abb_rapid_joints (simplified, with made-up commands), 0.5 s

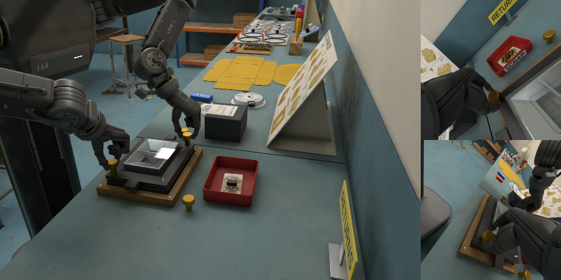R joints 103 56 -123 113 120 -41 -57, 421 -152 74, 0 -1 -100, -5 100 -1, 10, tips 11 24 104, 13 56 105, 6 37 58, -8 34 51, -17 33 47. L joints 111 14 -130 112 59 -65 123, 499 47 75, -1 0 -100, -97 -24 1, 11, tips 15 -22 104, 13 -55 105, 5 -36 60, -8 -34 53, -18 -33 48. Torso joints 661. Base. Camera 929 -600 473, -43 77 -47, 87 49 -1
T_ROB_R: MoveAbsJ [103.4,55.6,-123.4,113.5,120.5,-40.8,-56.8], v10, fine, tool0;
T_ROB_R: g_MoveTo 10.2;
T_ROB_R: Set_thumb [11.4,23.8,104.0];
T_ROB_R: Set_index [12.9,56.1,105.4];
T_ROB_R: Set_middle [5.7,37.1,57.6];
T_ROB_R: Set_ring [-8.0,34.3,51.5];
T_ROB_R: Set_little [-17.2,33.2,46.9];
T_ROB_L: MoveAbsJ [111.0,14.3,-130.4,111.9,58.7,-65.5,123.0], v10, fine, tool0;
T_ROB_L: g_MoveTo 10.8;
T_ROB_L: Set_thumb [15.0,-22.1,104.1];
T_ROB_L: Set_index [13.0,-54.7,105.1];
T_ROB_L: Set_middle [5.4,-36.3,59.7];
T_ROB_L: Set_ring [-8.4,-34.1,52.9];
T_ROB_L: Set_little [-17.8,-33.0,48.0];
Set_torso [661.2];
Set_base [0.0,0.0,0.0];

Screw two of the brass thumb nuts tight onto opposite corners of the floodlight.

T_ROB_R: MoveAbsJ [98.2,62.8,-118.7,132.2,51.6,-41.7,44.6], v150, fine, tool0;
T_ROB_R: g_MoveTo 0.0;
T_ROB_R: Set_thumb [14.3,38.4,99.6];
T_ROB_R: Set_index [15.4,40.4,100.4];
T_ROB_R: Set_middle [5.8,37.1,53.7];
T_ROB_R: Set_ring [-8.9,34.3,48.2];
T_ROB_R: Set_little [-17.3,33.3,44.2];
T_ROB_L: MoveAbsJ [108.1,31.2,-129.0,113.0,52.7,-33.3,67.4], v150, fine, tool0;
T_ROB_L: g_MoveTo 0.0;
T_ROB_L: Set_thumb [12.7,-35.8,100.2];
T_ROB_L: Set_index [14.9,-39.7,100.1];
T_ROB_L: Set_middle [5.5,-36.4,54.5];
T_ROB_L: Set_ring [-8.3,-34.0,49.7];
T_ROB_L: Set_little [-17.3,-33.0,45.2];
